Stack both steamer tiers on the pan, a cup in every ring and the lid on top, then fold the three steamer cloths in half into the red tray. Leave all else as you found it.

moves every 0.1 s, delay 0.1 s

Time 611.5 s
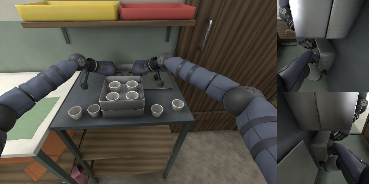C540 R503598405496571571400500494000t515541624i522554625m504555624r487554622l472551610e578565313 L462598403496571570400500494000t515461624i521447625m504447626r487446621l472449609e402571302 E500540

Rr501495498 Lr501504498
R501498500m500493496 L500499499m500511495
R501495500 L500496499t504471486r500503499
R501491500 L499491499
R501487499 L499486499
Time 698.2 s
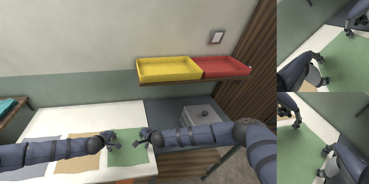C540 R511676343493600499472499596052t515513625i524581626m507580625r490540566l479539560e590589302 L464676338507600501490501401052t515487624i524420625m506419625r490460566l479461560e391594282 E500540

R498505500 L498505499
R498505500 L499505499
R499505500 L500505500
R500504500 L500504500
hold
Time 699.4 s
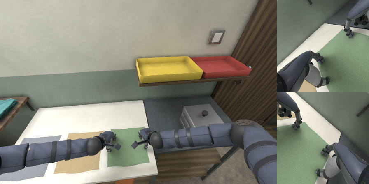C540 R510678343493600499472499596043t515519624i524577625m507577625r490540565l479539558e589591303 L463678338507600500490501401044t515482624i524423625m506423625r490460565l478461559e391595282 E500540

Rt501519496i499490499m499490498r500500497 Lt501481496i499510499m500510498r500500497
Rt500509498m500493499r500500497l501501498 Lt500492499r500500497l501499498
Rt499499501l501501498 Lt500501501i500502500m500503500l501500498
Rt499481504i501509502m500510503r500500502l500499503 L499500499t499505502m500501501r500500497l500500498
Rt499484503i501508502m500510503l500498503 Lr500500499
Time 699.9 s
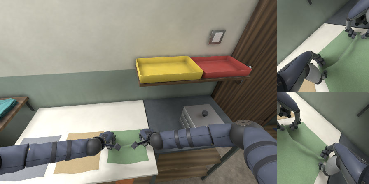C540 R510678343493600500472498596028t516529623i523572625m506571624r490540562l479539557e589591302 L463678338507600501490501401021t516468622i523432624m506432624r490460561l479460555e391595282 E500540

Rt499485502i501506501m500510503 Lt499507502i501498501m500498502r500500501l500500501
Rt499491501m500506502r500500502l500500502 Lt499510502i501495501m500495501r500500504l500500504
Rt499493501i500499500r500500502 Lt500511502i501494501m500494502
Ri500499500 Lt500511501i500496500m500494501r499499503l500501504
Lt500510501m500495501r500500502l500500502
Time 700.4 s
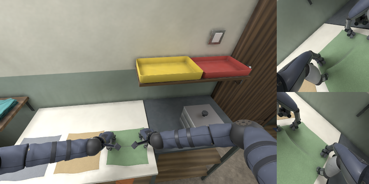C540 R510678343493600500472498596040t515520624i524574626m506575625r490540566l479539560e589591303 L463678338507600501490501401035t515477624i524426625m506427625r490460564l479461559e391595282 E500540

Lt500508500r500500502l500500501
Rm500504501 Lt500506500
Rt500503500i500497500m500499500 Lt500496500i500501500m500501500
Rt501512498i499493499m500494499r500500498l500501498 Lt501486499i500505500m500505499r500500498l500500498
Rt502520496i499490498m500490498r500500497l501500497 Lt501476495i499510498m500510497r500500497
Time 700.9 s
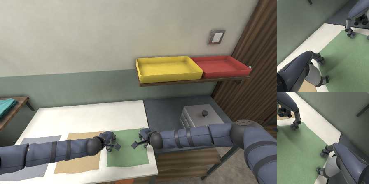C540 R510678343493600500472499596036t515522624i523571625m506574625r490540565l479539560e589591303 L463678338507600501490501400037t515479624i524427625m506426625r490460566l479461559e391595282 E500540

Rt501519496i499491498m500490498 Lt502471492i499513497m499513496l501500497
Rt501515496i500492498m499491498r500500497l501501497 Li499511497m499512497r500500497
Rt500504499i500496499m500496499r500500497l501500497 Lt500494499i500504500m500505500r500500497l501499497
Rt500499501i500498500m500499500l500500498 Lt499503502l500500498
Rt499494502i500501501m500501501r499500500l501500500 Lt499508503i500498501m500498501r499500500l501500500
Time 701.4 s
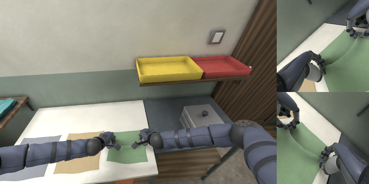C540 R510679342493600499472499596006t516541620i523561623m506562622r490540561l479539555e589591302 L463679338507600501490501401001t516455619i523439623m506439623r490460561l479460555e391595282 E500540

R500500500t499489503i501505502m500504502r500500503l500500503 Lt499514504i501496501m500495502r500500502l500500502
Rt499487504i501506502m500505503r500500504 Lt499516505i501494502m500494503r500500504l500500502
Rt499488503i501506502m500506503r500500504l500500504 Lt499513503m500495502r500499503l500500502
Rt499490502i500504501m500505502l500500502 Lt499509502i500497501m500495502r500500502l500500502
Rt499492501m500504501r500500502 Lt500507501m500496501r500500502
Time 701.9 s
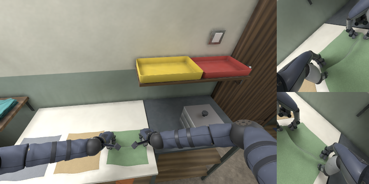C540 R510678343493600500472499596024t515528624i524568626m506567625r490540565l479539559e589591303 L463678338507600501490501401023t515471624i524433625m506433625r490460565l479460558e391595282 E500540

Rt499493501 Lt500506501
Rt500499500i500498499m500501500 Lt500501501i500501500m500499501l500501501
Rt500507499i500495499m500497499r500501499 Lt500494499i500503499m500502499r500500499
Rt501514497i500493498m500494498r500500497l500500498 Lt501488498i499506499m500505499r500500497l500500498
Rt502521494i499491497m500491497 Lt501485496i499507498m500507497l501500497
Rt502522492i499490497m500490496r500500497l501500497 Lt501486496i499506498m500507498r500500497
